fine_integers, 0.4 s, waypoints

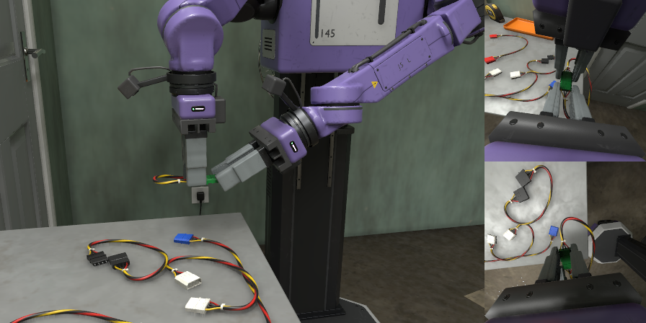R 445 -387 894, 0 1 -100, -100 -5 0, 23. L 443 -342 887, 5 -87 -50, -100 -5 0, 22. Camera 1122 -460 1115, -94 20 -28, 21 98 1
44516,-38694,89417,-22760,21615,105,2303,44255,-34187,88669,16291,-15461,9461,2171

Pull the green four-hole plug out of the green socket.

44404,-41563,88871,-21410,23051,4,15,44243,-33868,88564,16291,-15508,9437,0
